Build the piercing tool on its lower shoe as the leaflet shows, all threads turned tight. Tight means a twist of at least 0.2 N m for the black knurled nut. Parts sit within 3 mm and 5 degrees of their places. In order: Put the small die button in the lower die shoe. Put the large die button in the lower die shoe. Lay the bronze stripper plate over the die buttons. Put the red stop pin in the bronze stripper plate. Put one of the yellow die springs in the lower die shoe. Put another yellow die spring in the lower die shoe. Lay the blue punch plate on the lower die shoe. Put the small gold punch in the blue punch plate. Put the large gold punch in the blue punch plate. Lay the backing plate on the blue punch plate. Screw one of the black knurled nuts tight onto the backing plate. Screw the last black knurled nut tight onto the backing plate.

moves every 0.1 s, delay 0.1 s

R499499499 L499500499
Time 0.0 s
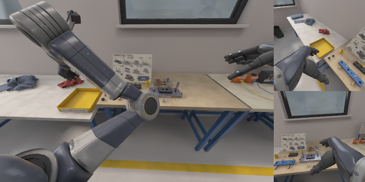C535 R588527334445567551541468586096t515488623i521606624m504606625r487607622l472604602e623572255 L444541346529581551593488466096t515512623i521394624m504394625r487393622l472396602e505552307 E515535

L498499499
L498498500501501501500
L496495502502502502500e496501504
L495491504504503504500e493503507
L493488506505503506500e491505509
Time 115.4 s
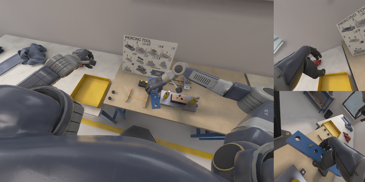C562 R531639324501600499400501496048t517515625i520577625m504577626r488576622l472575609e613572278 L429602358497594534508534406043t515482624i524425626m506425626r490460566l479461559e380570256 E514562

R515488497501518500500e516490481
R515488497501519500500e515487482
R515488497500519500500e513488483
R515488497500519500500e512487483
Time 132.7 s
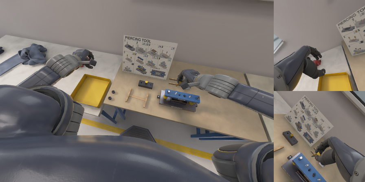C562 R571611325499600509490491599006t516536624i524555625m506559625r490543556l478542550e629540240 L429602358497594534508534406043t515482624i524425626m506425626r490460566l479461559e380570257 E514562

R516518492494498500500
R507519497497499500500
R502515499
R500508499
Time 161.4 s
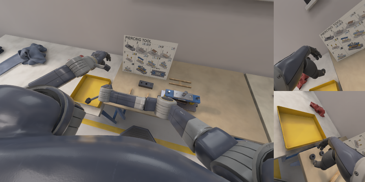C562 R446654326500600500456500590047t515516624i524577625m506578625r490540566l479539560e535604286 L453608361506594534483534408043t515482624i524425626m506425626r490460566l479461559e382573271 E514562

hold
hold
R502499498
hold
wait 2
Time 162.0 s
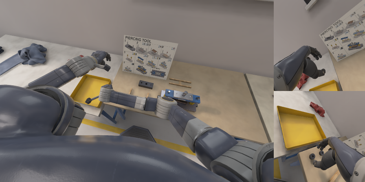C562 R446654326500600500456500590047t515516624i524577625m506578625r490540566l479539560e536604286 L453608361506594534483534408043t515482624i524425626m506425626r490460566l479461559e382573271 E514562

R501509498t500505500i500495500m500495500
R501519498501499500500
R501524498t500505500i500495500
R501522499t500504500i500495500m500495500
R501518499t500504500i500495500
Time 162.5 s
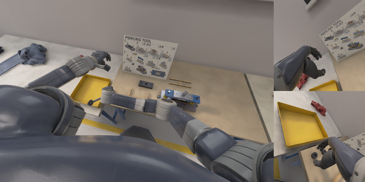C562 R446662326500600500456500590037t515521624i524572625m506573625r490540566l479539560e535606283 L453608361506594534483534408043t515482624i524425626m506425626r490460566l479461559e382573271 E514562

R501512499t500504500i500495500m500496500
R501505499t500504500i500495500m500495500
Rt500504500i500495500
Rt500504500i500495500m500495500
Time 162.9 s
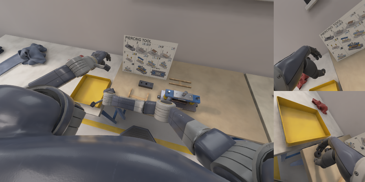C562 R446667326500600500456500590026t515526624i524566625m506567625r490540566l479539560e535607282 L453608361506594534483534408043t515482624i524425626m506425626r490460566l479461559e382573271 E514562

Rt500504500i500495500m500495500
Rt500502500i500499500
Ri500499500m500499500
Rt500507498i499497499m500499499r500500499l500500499
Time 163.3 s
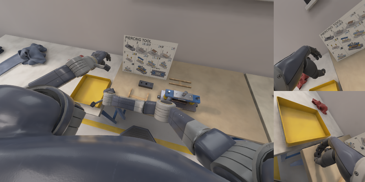C562 R446667326500600500456500590021t515527625i524563626m506563626r490540566l479539560e535607282 L453608361506594534483534408043t515482624i524425626m506425626r490460566l479461559e382573271 E514562

Rt501511497i499494498m500497498r500500497l501500497
Rt501509498i499495499
Ri499494498m500495498r500500497l501501497
R501497498t501509498r500500497l501500497
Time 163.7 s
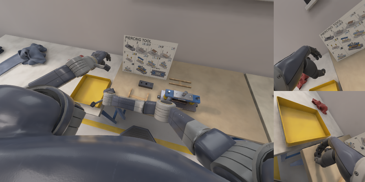C562 R446667326500600500456500590019t515529624i524562626m507563625r490540563l479539557e535607282 L453608361506594534483534408043t515482624i524425626m506425626r490460566l479461559e382573271 E514562

R505484498501501500500r500500497l500500498
R512469498503502501500i499495499r500500497l500500498e515501505
R529462496506504503500r500500497l500500498e532509500
R547464495509505504500t501511497l500501498e545518489
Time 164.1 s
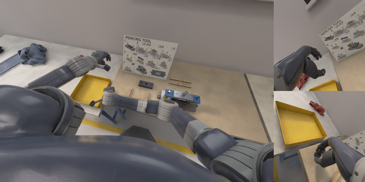C562 R453656325498600505459494591019t515528624i524562626m507563625r490540559l479540554e543609283 L453608361506594534483534408043t515482624i524425626m506425626r490460566l479461559e382573271 E514562

R558470494510506504500t501512497i499494498r500501498l500501498e551524475
R562477493510507505500r500501498e549526463
R558482493509508505500m499495499l500501499
R554486493508507504500t502512497r499501499
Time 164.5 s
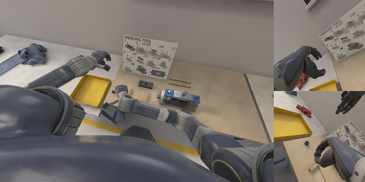C562 R477645324491598520469478593019t515529624i524562625m506563625r490541557l478541552e563620267 L453607361506594534483534408043t515482624i524425626m506425626r490460566l479461559e381573271 E514562

R544489495506506503500e516519440
R531491496504505502500e502513449
R523494496502503501500m500495498r500502499l500501499e490510452
R521496497501503501500e475509442
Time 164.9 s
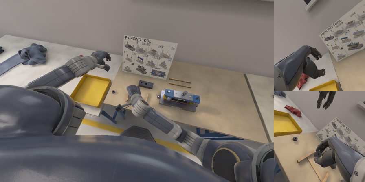C562 R492641323489596527477471593019t515529624i524562625m506563625r490542556l478541551e566627244 L452608361506594534483534408043t515482624i524425626m506425626r490460566l479461559e382573271 E514562

R520494498502503502500e454504431
R520493498503503502500e447495436
R526492497503504502500e459490451
R542490496502506502500e472487460
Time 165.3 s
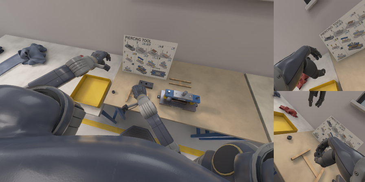C562 R501638323487594531483467593019t515529624i524562625m506563625r490543556l478542550e547625218 L452607361506594534483534408043t515482624i524425626m506425626r490460566l479461559e382573272 E514562

R557487495501509503500e485488468
R563485495500510503500
R564484495498510502500
R564484495496510501500
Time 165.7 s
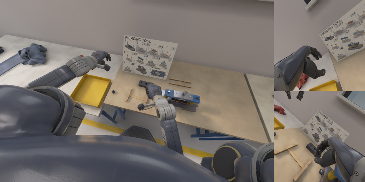C562 R527632321488594532497467594019t515529624i524562625m506562625r490543556l478542550e542622208 L453608361506594534483534408043t515482624i524425626m506425626r490460566l479461559e382573272 E514562

R564483496494509501500
R563483496492509500500
R563483497491509499500
R564483497490509498500
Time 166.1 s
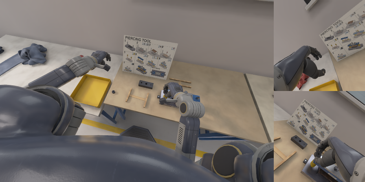C562 R554625319491597523510477597019t515529624i524562625m506562625r490543556l478542550e546626220 L452608361506594534483534408043t515482624i524425626m506425626r490460566l479461559e382573271 E514562

R565485496489508497500
R564489496488507496500
R562494496489507496500
R552505497491506497500
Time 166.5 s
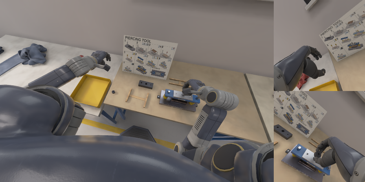C562 R582621318498600508520493598019t515529624i524562625m506562625r490543556l478542550e562627238 L452608361506594534483534408043t515482624i524425626m506425626r490460566l479461559e381573271 E514562

R539515497494504498500
R521521498497502498500
R507521498
R501516499499501499500
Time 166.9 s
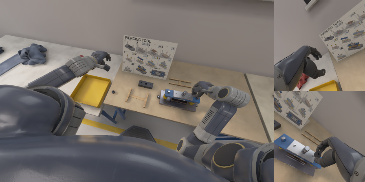C562 R592629317500600502524498597019t515529624i524562625m506562625r490543556l478542550e562628238 L452608361506594534483534408043t515482624i524425626m506425626r490460566l479461559e381573271 E514562

R500509499
hold
hold
hold
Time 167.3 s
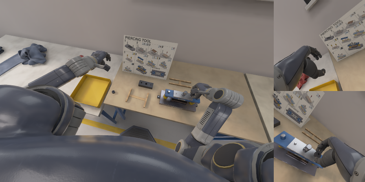C562 R592631317501600501524499597019t515529624i524562625m506562625r490543556l478542550e561628237 L452608361506594534483534408043t515482624i524425626m506425626r490460566l479461559e381573271 E514562

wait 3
R500500499
hold
hold
R500500499
R500503500
R500506501
R500508500
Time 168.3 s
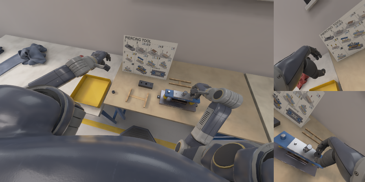C562 R592632317501600501525499597019t515529624i524562625m506562625r490543556l478542550e560628237 L452608361506594534483534408043t515482624i524425626m506425626r490460566l479461559e381573271 E514562

R500507499
R501504499
hold
R500500499
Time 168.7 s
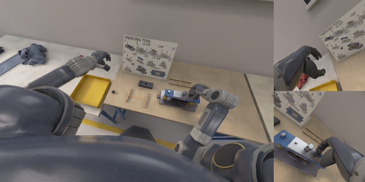C562 R592635318501600501524499597019t515529624i524562625m506562625r490543556l478542550e559628236 L452608361506594534483534408043t515482624i524425626m506425626r490460566l479461559e381573271 E514562

R500500499499500500500
Rt500511497i499493498
hold
hold
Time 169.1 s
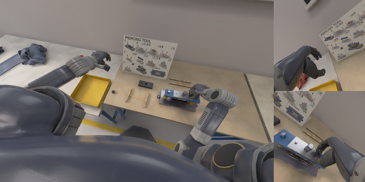C562 R592635318501600500524500597019t515529624i524562625m506562625r490543556l478542550e559628236 L452608361506594534483534408043t515482624i524425626m506425626r490460566l479461559e381573271 E514562

hold
R500500498
hold
hold
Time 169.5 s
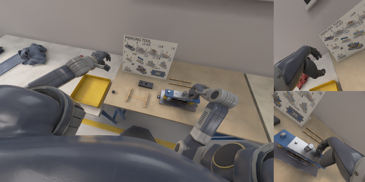C562 R592635317501600500524500597018t514529624i524562625m506563625r490543556l478542550e559628236 L452608361506594534483534408043t515482624i524425626m506425626r490460566l479461559e381573271 E514562

hold
R500501499t501506499i499497499m500497499
Rt500499500i500499500m500499500
Rt500498500i500502500m500501500
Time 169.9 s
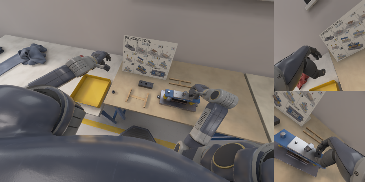C562 R592635318501600500525500597020t514528624i524562626m506563625r490543556l478542550e559628236 L452608361506594534483534408043t515482624i524425626m506425626r490460566l479461559e381573271 E514562

Rt500497500i500503500m500503500
Rt500497500i500504500m500504500
Rt500498500
R501500498t501500500i500503500r500499501l500499501
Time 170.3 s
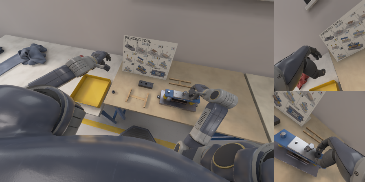C562 R592635318501600500524500597027t514525624i524566626m506567626r490543556l478542550e559628236 L452608361506594534483534408043t515482624i524425626m506425626r490460566l479461559e381573271 E514562

R500502493r500499502l501497503
R501503488501500501500r500498506l500499504
R510502487r500499504l500499503
R518501490l500500502
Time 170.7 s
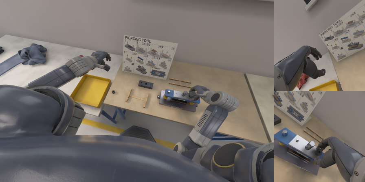C562 R593636314500600501524499597031t514525624i525574626m506570626r490541561l478540554e556628233 L452608361506594534483534408043t515482624i524425626m506425626r490460566l479461559e382573271 E514562

R514501504499500500500i498493499m500497499r500500502l501500502
R501501518i498491498m500500499
R484500522i499495499r500500502l500500502
R473499516i501500500r500500502
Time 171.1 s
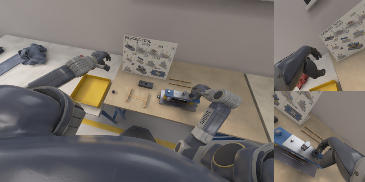C562 R594637320500600500524500597031t510522625i523566625m506568625r490541563l478540556e560628238 L452608361506594534483534408043t515482624i524425626m506425626r490460566l479461559e381573271 E514562

R475499497t505504500i500501501r500500502l500500502
R487499478t507509499i500502500
R504500477i500501500r500499501
R517500486t500501500r500499501l501499501
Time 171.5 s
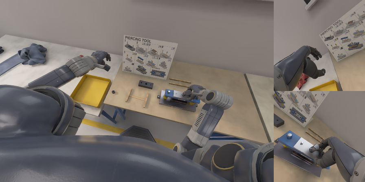C562 R589636315500600501524499597030t516526624i523568625m507574626r490541565l478540558e555628232 L452608361506594534483534408043t515482624i524425626m506425626r490460566l479461559e382573271 E514562

R526501490m500492499
R527501493m499489498
R517501504i498495499m500490498
R501500518i498491499m500498500
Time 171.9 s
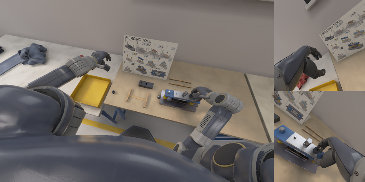C562 R597637315500600500524500597027t515526624i524570626m506566625r490540565l479539559e558628235 L452608361506594534483534408043t515482624i524425626m506425626r490460566l479461559e381573271 E514562

R483499523m500502500
R473499517i500499500
R476499497i500501500m500502500
R488499478t506509499
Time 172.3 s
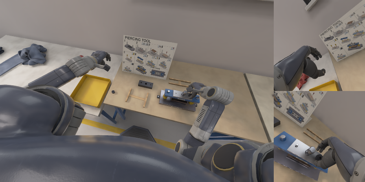C562 R588636320500600500524500597029t514523625i523567625m506568625r490540565l479539559e558628236 L452608361506594534483534408043t515482624i524425626m506425626r490460566l479461559e381573271 E514562

R504500476t502503499
R517500486t500501500r500500501l500500501
R526501490m499493499
R528501493t499499500m498489498
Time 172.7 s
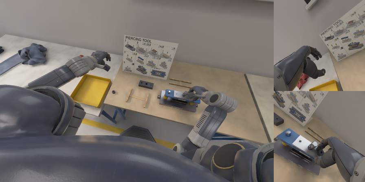C562 R593636314500600501523499597032t515526624i525573626m507574627r490540566l479539560e556628233 L453608361506594534483534408043t515482624i524425626m506425626r490460566l479461559e382573271 E514562

R518501504m499490497
R501500518i498491499m500498499
R483499523i500496499m500502500
R473499517i500499500
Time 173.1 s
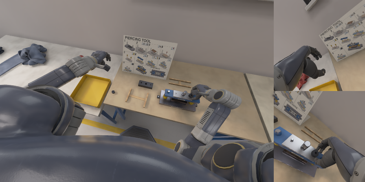C562 R594637320500600500524500597030t511522624i523566625m506566625r490540566l479539560e560628238 L452607361506594534483534408043t515482624i524425626m506425626r490460566l479461559e381573271 E514562

R475499497t505505500i500501500m500502501
R487499478t506509500
R504500476t502504500i500501500
R517500486t500501500
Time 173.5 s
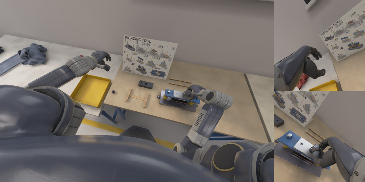C562 R588636315500600501524499597030t516526624i523567625m507574627r490540566l479539560e555628232 L452608361506594534483534408043t515482624i524425626m506425626r490460566l479461559e382573271 E514562

R526501490t499499500m500493498
R528501493m499489497
R518501505m499490497
R501500518i498491499m500498500e518499510
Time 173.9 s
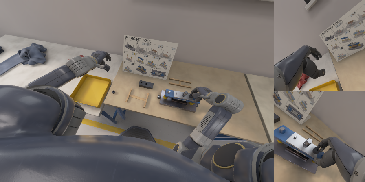C562 R597637315500600500524500597028t515526624i524570626m506566624r490540566l479539560e558628235 L452608361506594534483534408043t515482624i524425626m506425626r490460566l479461559e381573271 E514562

R483499522i500497500m500501501
R474499516m500502501
R476499497t504504499i500501500
R488499478t506509499m500501500
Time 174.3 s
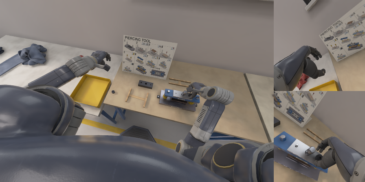C562 R588636320500600500524500597029t514523625i524567626m506567625r490540566l479539560e559628236 L452608361506594534483534408043t515482624i524425626m506425626r490460566l479461559e381573271 E514562

R504500477t502504500
R517500486t500501500
R526501490m499493498
R527501493m499489497
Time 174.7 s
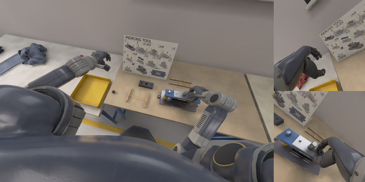C562 R593636314500600501523499597032t515526624i525573626m507574627r490540566l479539560e557628233 L453608361506594534483534408043t515482624i524425626m506425626r490460566l479461559e382573271 E514562

R517501504m499491497
R501500518i499491499m500499500
R483499523i500496499
R474499519i500499500m500502501
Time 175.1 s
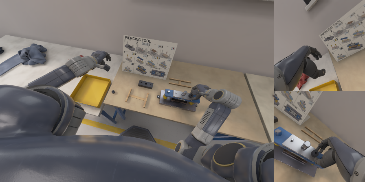C562 R594636320500600500524500597030t511522624i524567625m506567625r490540566l479539560e560628238 L452607361506594534483534408043t515482624i524425626m506425626r490460566l479461559e381573272 E514562

R479499512i500501500
R491499506t506510499
R499500501t503507499
Rt501502500
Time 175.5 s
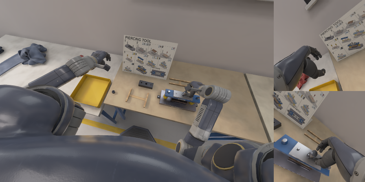C562 R589636323500600500524500597026t516527624i524567625m506567625r490540566l479539560e561628237 L452608361506594534483534408043t515482624i524425626m506425626r490460566l479461559e382573271 E514562

Rt500499500
hold
Rt499499500
R501500499
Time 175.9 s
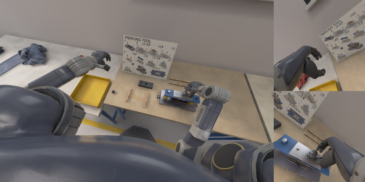C562 R589636323500600500524500597027t516526624i524567625m506567625r490540566l479539560e561628238 L452608361506594534483534408043t515482624i524425626m506425626r490460566l479461559e381573271 E514562

hold
hold
R501499498
hold
R499499490
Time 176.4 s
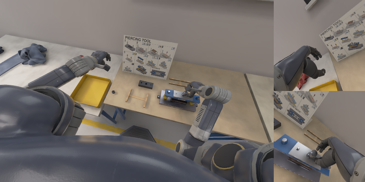C562 R589636323500600500524500597027t515526624i524567625m506567625r490540566l479539560e561628237 L452608361506594534483534408043t515482624i524425626m506425626r490460566l479461559e381573271 E514562

R496500475
R500500472
R511500482
R522501489
